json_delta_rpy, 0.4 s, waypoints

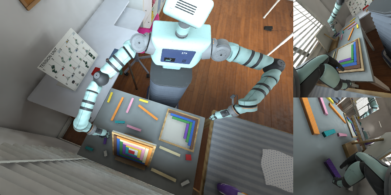R 585 -409 28, 30 1 -95, -2 100 0, 19, tips 12 17 104, 13 61 106, 6 37 62. L 397 279 132, 1 0 -100, -42 91 0, 19, tips 12 -17 105, 13 -61 106, 5 -37 62. Base. Camera 667 -115 940, -40 -5 -91, -12 99 0

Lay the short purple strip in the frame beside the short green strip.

{"right": {"position": {"x": -0.8, "y": 1.5, "z": -2.9}, "grip": 0.21, "thumb": {"thumb_x": 0.1, "thumb_y": 2.6, "thumb_z": 0.0}, "index": {"index_x": 0.0, "index_y": -3.1, "index_z": 0.0}, "middle": {"middle_x": 0.0, "middle_y": 0.1, "middle_z": 0.2}}, "left": {"position": {"x": -0.2, "y": 0.0, "z": 0.0}, "rotation": {"roll": -0.1, "pitch": 0.0, "yaw": 0.0}, "thumb": {"thumb_x": 0.1, "thumb_y": 0.1, "thumb_z": 0.0}, "index": {"index_x": 0.0, "index_y": 0.1, "index_z": -0.1}, "middle": {"middle_x": 0.0, "middle_y": -0.2, "middle_z": -0.2}}}
